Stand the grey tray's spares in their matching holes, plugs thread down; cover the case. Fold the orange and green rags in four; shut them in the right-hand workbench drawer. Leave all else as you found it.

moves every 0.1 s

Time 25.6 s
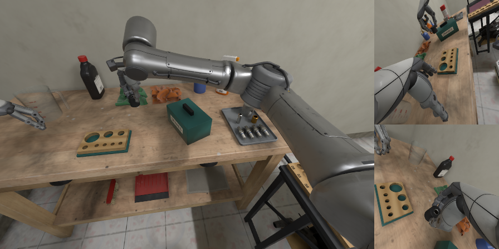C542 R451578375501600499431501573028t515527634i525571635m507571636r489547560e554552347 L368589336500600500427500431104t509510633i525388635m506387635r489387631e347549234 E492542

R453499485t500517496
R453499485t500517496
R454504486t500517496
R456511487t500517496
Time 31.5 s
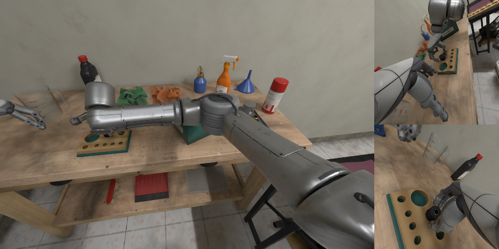C542 R418612366500600503431498573047t513520634i526583635m507582635r489544571e525569339 L368589336500600500427500431104t509510633i525388635m506387635r489387631e347549234 E492542

Ri500495500m500495500
Rt501505500m500495500
Rt501504500i500496500m500495500
Rt500499500i500496500m500495500
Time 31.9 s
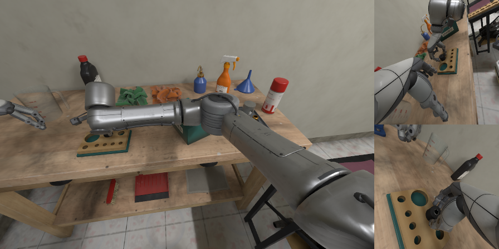C542 R418612366500600503431498573038t514524634i526578635m507577635r489544571e525569339 L368589336500600500427500431104t509510633i525388635m506387635r489387631e347549234 E492542

Ri500496500m500495500
Ri500496500m500495500
Ri500496500m500495500
Ri500496500m500495500
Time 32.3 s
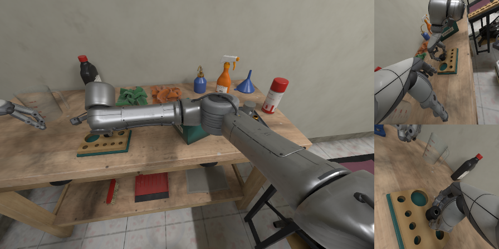C542 R418612366500600503431498573033t514522634i526572635m507570635r489544571e525569339 L368589336500600500427500431104t509510633i525388635m506387635r489387631e347549234 E492542

Ri500496500m500501500
Ri500495500m500501500
Rt501505499i500499500m500498499
Rt501510499i499497499m500495499r500500497
Rt501507499i499499499m500496499
Rt500507499i499497499m500496499r500500497
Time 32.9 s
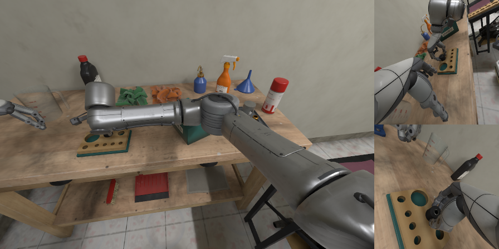C542 R418612366500600503431498573030t514524634i526571635m507570636r489544569e525569339 L368589336500600500427500431104t509510633i525388635m506387635r489387631e347549234 E492542

Rt500507499r500500497
Rt500508499i500496499m500495499r500500497
Rt500508499r500500497
Rt500508498m500495498r500500497
